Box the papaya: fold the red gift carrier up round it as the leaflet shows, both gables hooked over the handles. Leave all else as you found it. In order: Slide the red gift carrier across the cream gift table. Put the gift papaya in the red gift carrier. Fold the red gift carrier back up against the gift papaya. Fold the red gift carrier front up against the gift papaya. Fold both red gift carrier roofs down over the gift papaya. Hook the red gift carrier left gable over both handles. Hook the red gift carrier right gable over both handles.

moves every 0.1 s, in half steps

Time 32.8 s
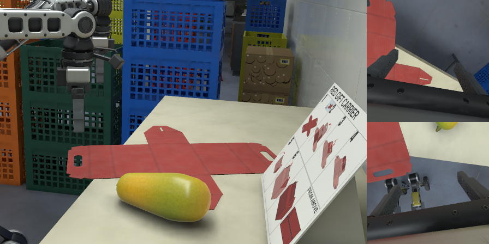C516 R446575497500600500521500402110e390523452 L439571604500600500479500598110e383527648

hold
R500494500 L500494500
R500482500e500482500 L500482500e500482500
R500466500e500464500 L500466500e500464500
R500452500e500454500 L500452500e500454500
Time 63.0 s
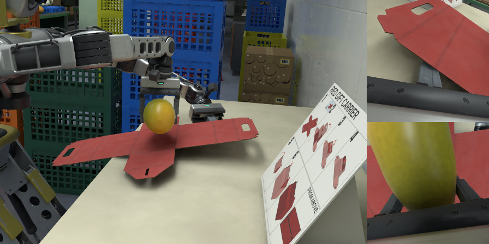C516 R487595573500599488400499496084e450536516 L535610603534535413407500464000e453566674

R495510563500516497500
R498508532498508499500
R500500510500502500500
hold
hold
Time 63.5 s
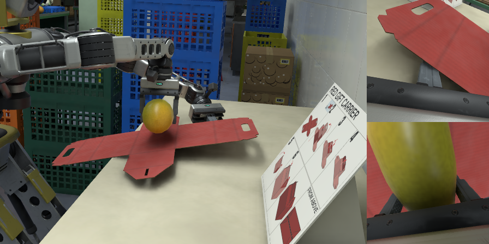C516 R487597579500599488400500501084e451538523 L535610603534535413407500464000e453566674

hold
hold
R498494499
R497494497
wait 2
R500494500
hold
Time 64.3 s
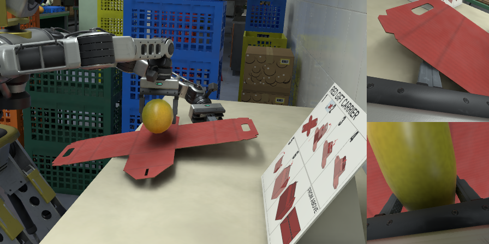C516 R487597579500599488400500501084e451538523 L535610603534535413407500464000e453566674

R498506499
R496528499497502500500
R496540499
R497534500
R498522499
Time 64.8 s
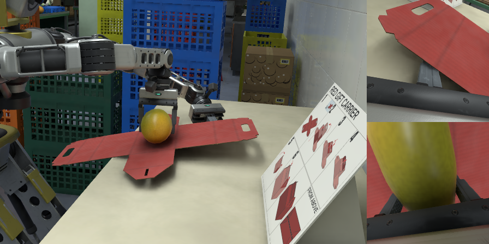C516 R486605578499599487400500502084e451542523 L535610603534535413407500464000e453566674

R498518499
R500518500
R500518500
R497514500
R497506500
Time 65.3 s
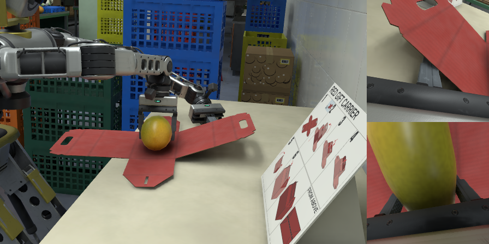C516 R486610578500599487400500502084e452544523 L535610603534535413407500464000e453566674

R497500500502500501500
hold
hold
R498504499500500500527
hold
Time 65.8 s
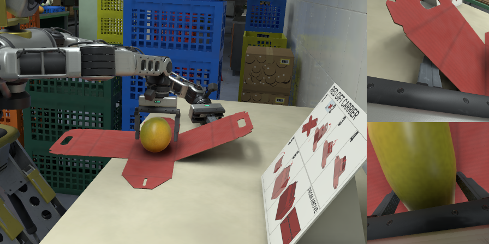C516 R486610578500599488400500502104e452545523 L535610603534534413407500464000e453566674

R500502500
hold
R500482500
R500450500
R501420498
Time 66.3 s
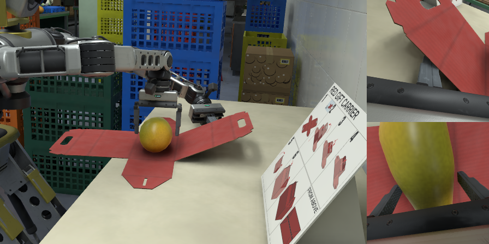C516 R486604578500599488400500502110e451542523 L535610603534534413407500464000e453566674

R501404496500496500500
R502404488502486501500
R504416480503474503500
R506430471503468503500 L491488498506502502500
R508442468503464503500 L473470499518506507500
